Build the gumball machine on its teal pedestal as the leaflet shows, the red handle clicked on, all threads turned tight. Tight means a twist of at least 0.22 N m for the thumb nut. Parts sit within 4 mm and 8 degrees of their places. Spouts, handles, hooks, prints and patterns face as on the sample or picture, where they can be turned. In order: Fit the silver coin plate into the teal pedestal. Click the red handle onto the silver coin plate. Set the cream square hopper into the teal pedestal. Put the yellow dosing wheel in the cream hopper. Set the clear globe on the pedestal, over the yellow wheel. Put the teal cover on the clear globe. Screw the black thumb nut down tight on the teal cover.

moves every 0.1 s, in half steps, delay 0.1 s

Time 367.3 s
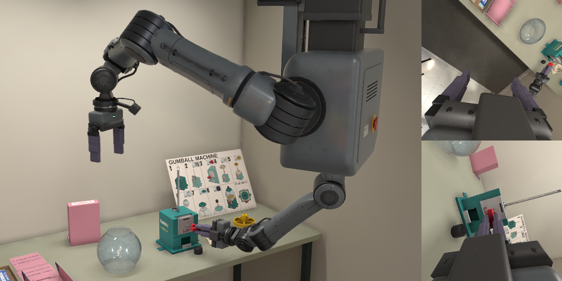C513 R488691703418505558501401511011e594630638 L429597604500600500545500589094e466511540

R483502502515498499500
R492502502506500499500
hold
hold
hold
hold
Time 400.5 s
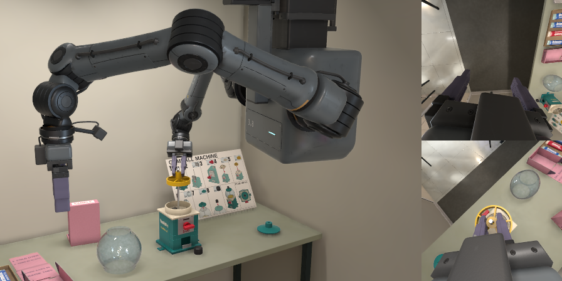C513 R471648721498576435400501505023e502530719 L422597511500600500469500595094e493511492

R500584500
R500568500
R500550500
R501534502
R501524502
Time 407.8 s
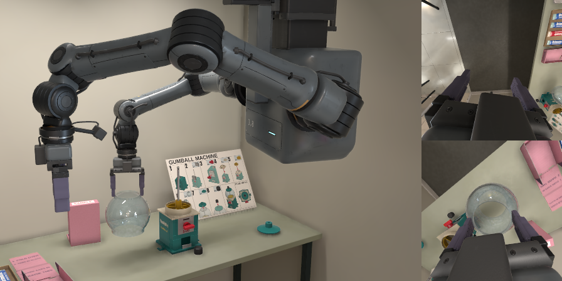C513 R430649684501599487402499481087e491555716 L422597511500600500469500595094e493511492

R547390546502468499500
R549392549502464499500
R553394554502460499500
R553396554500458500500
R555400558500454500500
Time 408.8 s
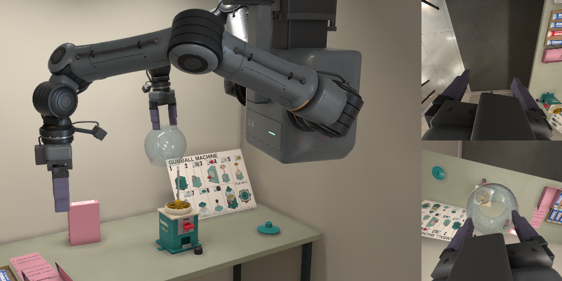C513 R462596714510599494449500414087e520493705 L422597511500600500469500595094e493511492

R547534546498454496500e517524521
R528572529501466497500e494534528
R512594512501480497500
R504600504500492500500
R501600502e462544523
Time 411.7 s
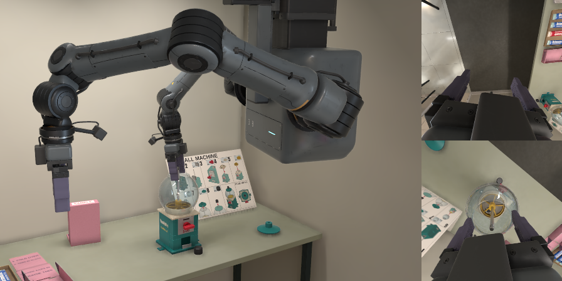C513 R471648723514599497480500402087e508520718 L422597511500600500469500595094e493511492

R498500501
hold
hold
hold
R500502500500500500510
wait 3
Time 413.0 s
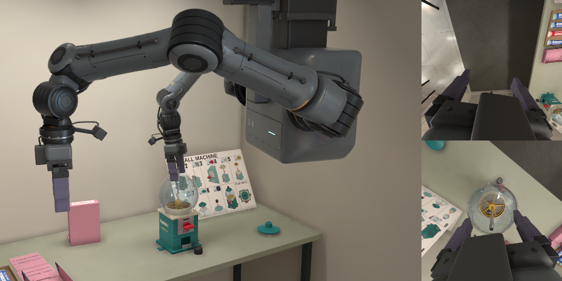C513 R471646723514599498480501402094e509519718 L422597511500600500469500595094e493511492

R536446518505478491500
R557464525506472490500
R577490533505470488500
R589518536506470486500
R592540537506470486500e495508503
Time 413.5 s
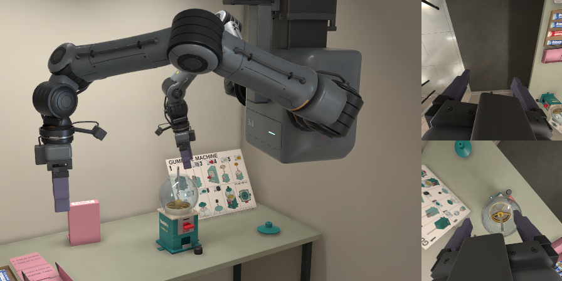C513 R483636729521598506502506400094e512508714 L422597511500600500469500595094e493511492

R591552535505472487500e491522509
R588558534502474486500
R586562534502476486500
R585566532503478487500
R583566533504478489500
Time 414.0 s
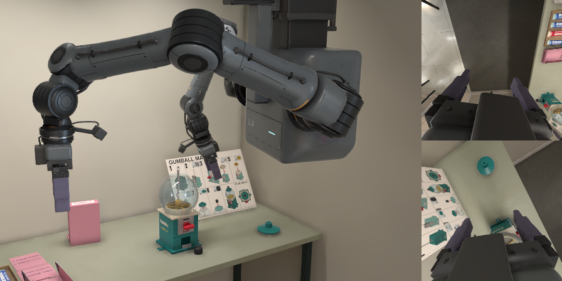C513 R508650738532594516529506404094e509514716 L422596511500600500469500595094e493511492

R580568532504480489500
R579570530501484488500
R579572530499484489500
R577572529500486491500
R576572527501488493500
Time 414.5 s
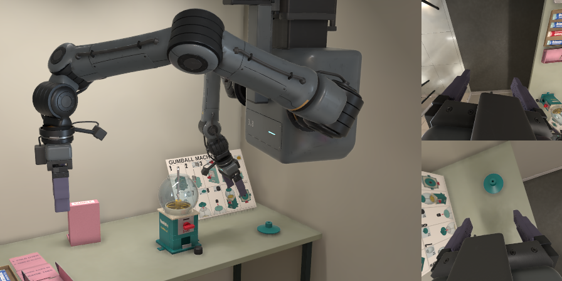C513 R531670747538590523546503411094e503533720 L422596511500600500469500595094e493511492

R574574528502490495500
R572576529502492495500
R567576527500492496500
R562570525501494497500
R550558520
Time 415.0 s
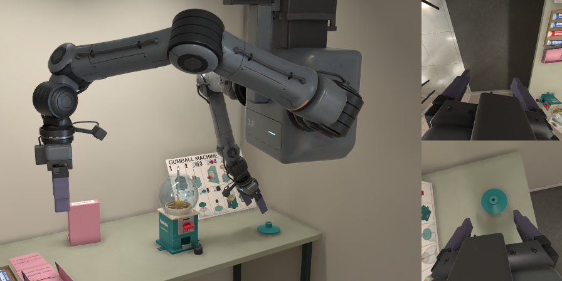C513 R551691754541587527554500416094e502559720 L422597511500600500469500595094e493511492

R536544514
R518524509500498500500
R507510505
R501504502500500500500
hold
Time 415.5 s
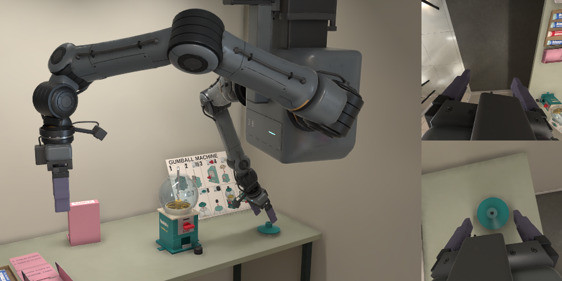C513 R560701758541587528556500417094e505572718 L422597511500600500469500595094e493511492

hold
hold
hold
R501502502500500500460
R504506503500500500460
R509516505500500500460
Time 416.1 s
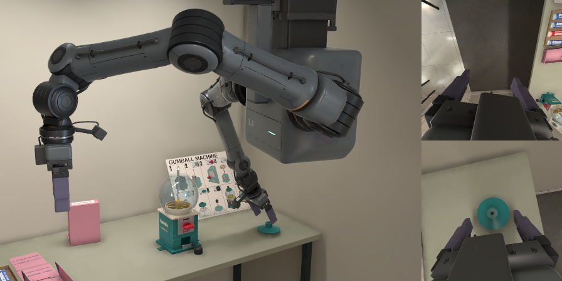C513 R560702758541587528556500417094e505573718 L422597511500600500469500595094e493511492

R512526507
R516532510
R513530509500500500460
R510518506
R504508504
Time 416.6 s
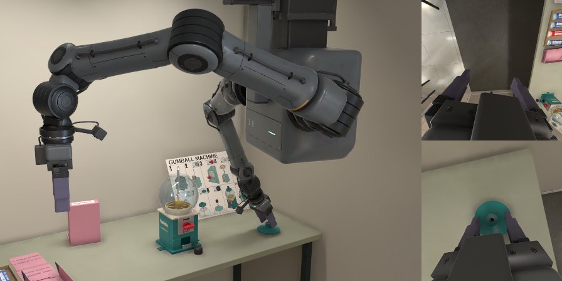C513 R564709760541587527555500417050e508581715 L422597511500600500469500595094e493511492

hold
hold
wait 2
R500502500500500500460
R500502500500500500460
R500502500500500500460
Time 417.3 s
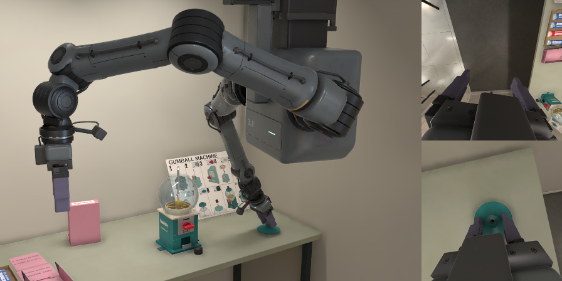C513 R564710760541587528556500417046e509582715 L422597511500600500469500595094e493511492

hold
R500500500500500500468
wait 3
R500496500
R498490501
R492476502
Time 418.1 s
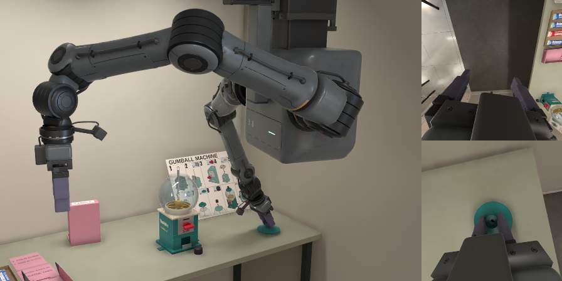C513 R564709760541587528556500417027e509582715 L422597511500600500469500595094e493511492

R483460502
R468438503500498500500
R456422502
R443416497500496500500
R437416493498494501500
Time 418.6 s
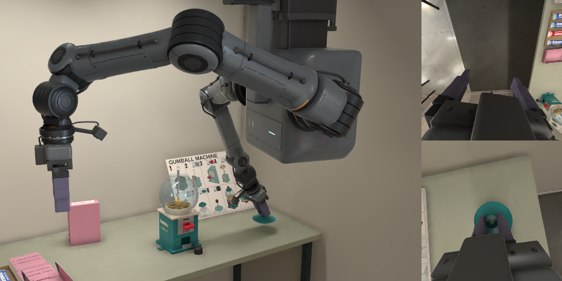C513 R557696760541587528556500417027e504567719 L422597511500600500469500595094e493511492

R432416489497492499500
R431416487497492499500
R429418482498490501500e508400498
R428420480498488501500e515408495
R428422480498488501500
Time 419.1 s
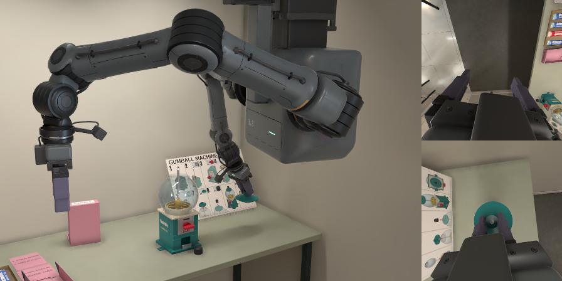C513 R538672757538587530563500422027e502538720 L422596511500600500469500595094e493511492

R427422478498486501500
R428422476498484501500
R426424472498482501500
R426424472500482500500
R425426470501480502500
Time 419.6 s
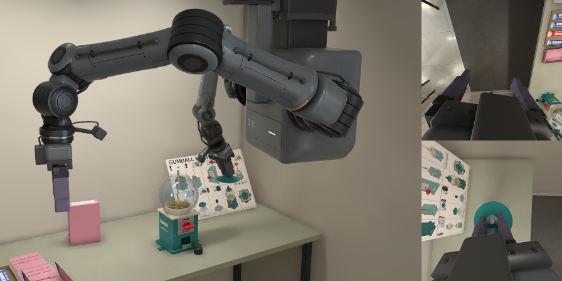C513 R518650751532588534574499432027e506515716 L422597511500600500469500595094e493511492

R423428467501480502500
R422430465500478500500e513452476
R421434461500476500500
R421438458500476500500
R421448452502474499500
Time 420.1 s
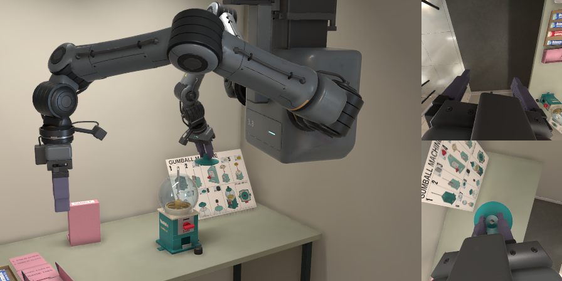C513 R496630742523588541586501449027e508500708 L422597511500600500469500595094e493511492

R419458449502474499500
R425482448502474499500
R435506450504474498500
R455524460504478498500
R473532473502486499500
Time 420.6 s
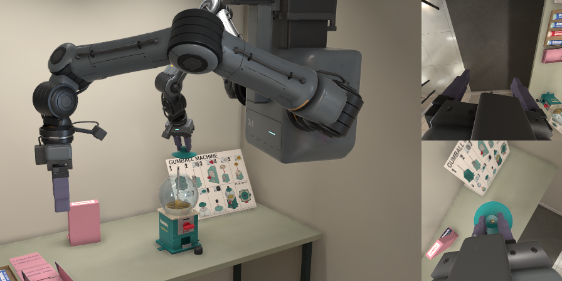C513 R475622728513587547596500472027e502498705 L422597512500600500469500595094e493511492

R487524487500492500500
R495512494
R499504498
R500502500
hold
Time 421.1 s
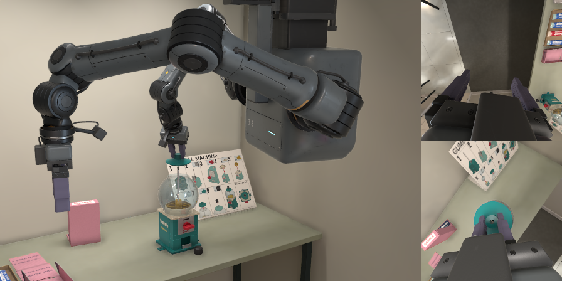C513 R471627724510587549598500480027e498504707 L422597511500600500469500595094e493511492

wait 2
R500502500
R500504500
R500510500
R502514499
R500514500502500499500
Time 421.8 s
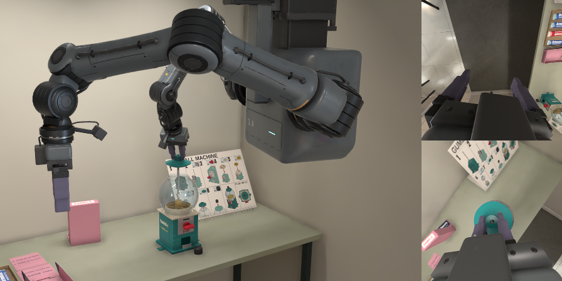C513 R471629724510587549598500479027e497505708 L422597511500600500469500595094e493511492

R498512501
R500510500
R500506500
R500502500
hold
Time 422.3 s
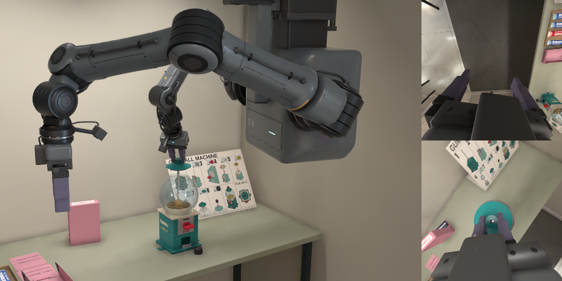C513 R471632724511586549598500479027e496508709 L422597511500600500469500595094e493511492

hold
R500502500
R500506500
R500516500
R500526500
R500534500
R500550500
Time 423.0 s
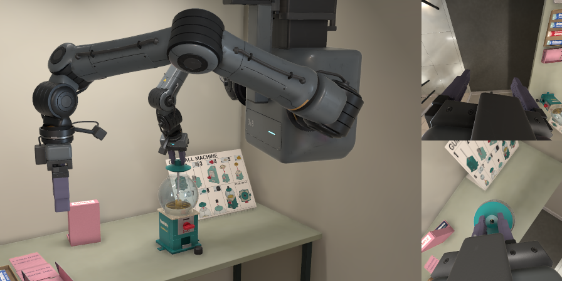C513 R471633725511586550598499479027e495510710 L422596512500600500469500595094e493511492

R503542501
R500516500
R500506500
R500502500
hold
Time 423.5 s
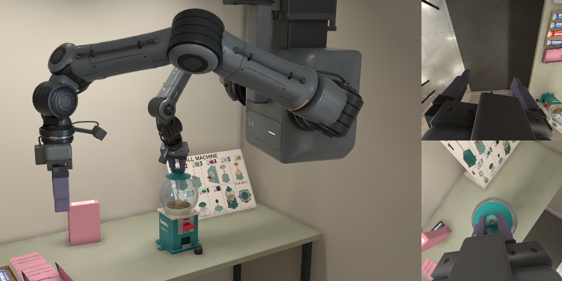C513 R471642724511586549598500479027e493517712 L422596511500600500469500595094e493511492

hold
R500502500498498501521
hold
R500504500500500500500
hold
R500500500
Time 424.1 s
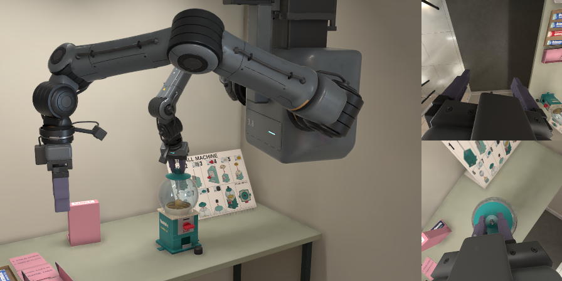C513 R471642724510586550598500480027e493517712 L422597511500600500469500595094e493511492

R499492498
R496482487
R492476475499498503500
R487476455496494506500
R483486439493492508500
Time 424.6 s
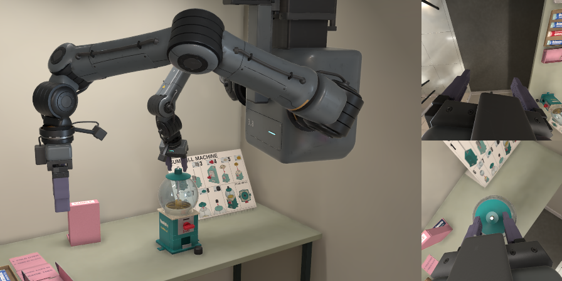C513 R470639721509587549598501481048e493515711 L422597511500600500469500595094e493511492

R483512426492486506500
R491538419492480506500
R508562422490478503500
R522578431491478500500
R532586442494478496500
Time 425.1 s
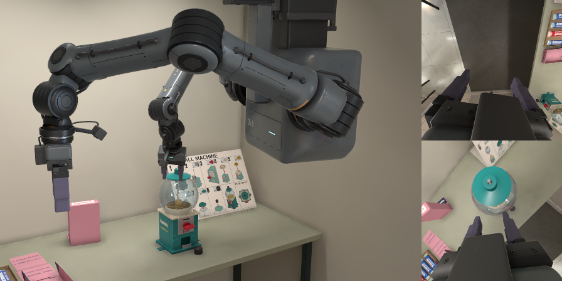C513 R468644702497590543600505495048e491525714 L422596511500600500469500595094e493511492

R540588449497478495500
R546590462500482496500
R550592471503488496500
R552592483511494499500
R550592493514500502500
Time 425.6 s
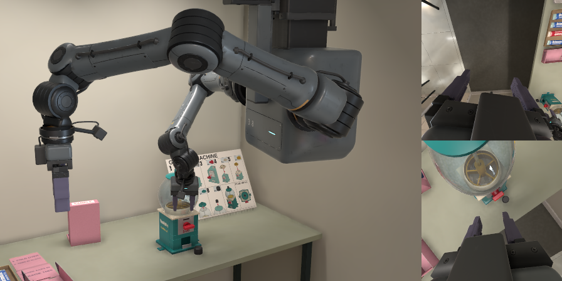C513 R478669689494591540599501512048e496559718 L422596511500600500469500595094e493511492

R546594508517506503500
R539592525518508505500
R528586538515508504500
R517576547512506501500
R504558545506504499500
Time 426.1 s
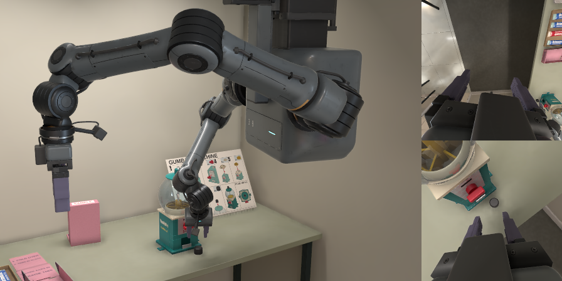C513 R490695693495584554600501508048e507584713 L422597511500600500469500595094e493511492

R499542534502502499500
R497524521500500500500
R500510509
R499502503
R500500500500500500500
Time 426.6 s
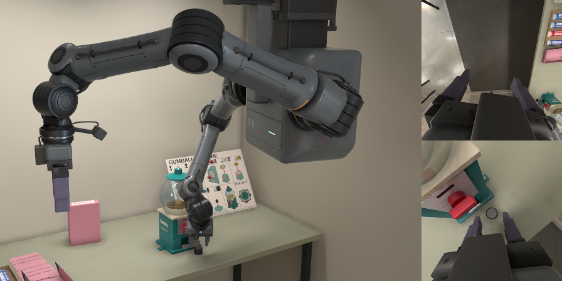C513 R491705701496582557600500507048e506586712 L422597511500600500469500595094e493511492

hold
R499500498
hold
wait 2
R501502502
R500508504
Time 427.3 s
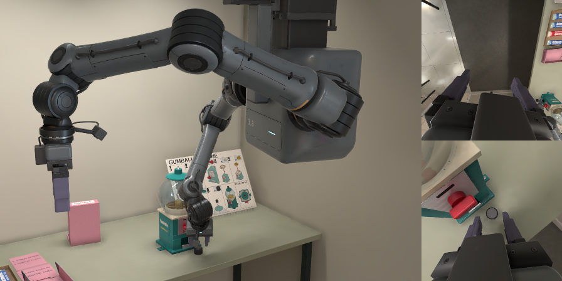C513 R491705701496582557600500507048e506586712 L422597511500600500469500595094e493511492

R497518513
R497526517
R499530521
R498528519
R498518514
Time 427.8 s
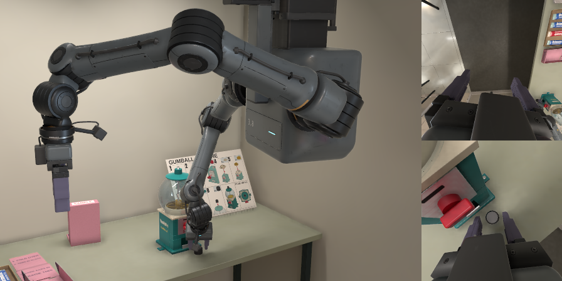C513 R491711705496582557600500506048e506588711 L422597511500600500469500595094e493511492

R501510506
R501504502
hold
hold
R500500500500500500477
R500502500
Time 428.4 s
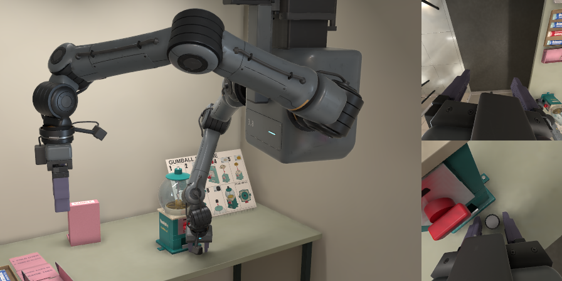C513 R490713707496582557600500507048e506589710 L422597511500600500469500595094e493511492

hold
hold
hold
hold
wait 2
R500496500500500500490
